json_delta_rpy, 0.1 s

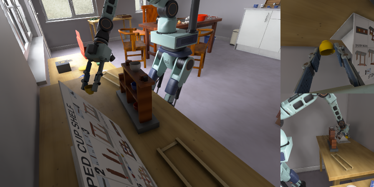R 704 297 151, 55 46 -70, -60 80 5, 41. Base. Camera 812 893 459, -43 -73 -54, -84 54 -5

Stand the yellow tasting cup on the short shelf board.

{"arm": {"position": {"x": -18.2, "y": -11.9, "z": 11.8}, "rotation": {"roll": 1.3, "pitch": -0.5, "yaw": 2.4}, "grip": 0.26}}
